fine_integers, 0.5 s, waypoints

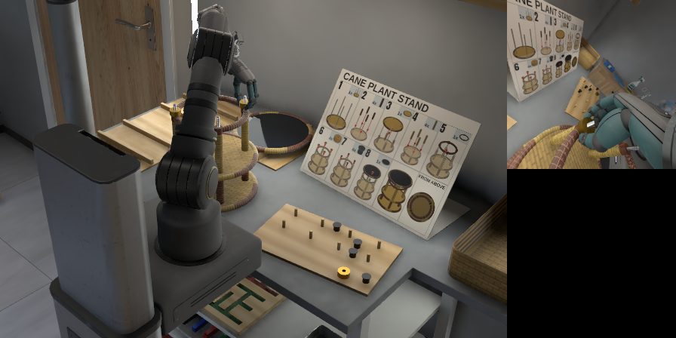R 440 199 243, 0 -1 -100, -12 -99 1, 19, tips 10 23 104, 20 55 105, 3 55 104. Base. Camera -671 -830 1005, 63 56 -53, 67 -74 1
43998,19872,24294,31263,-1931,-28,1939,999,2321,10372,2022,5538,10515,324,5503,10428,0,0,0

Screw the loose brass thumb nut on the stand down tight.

43769,19877,24307,31374,1391,-144,2314,1015,2089,10387,2047,5662,10520,324,5754,10438,-9,0,1
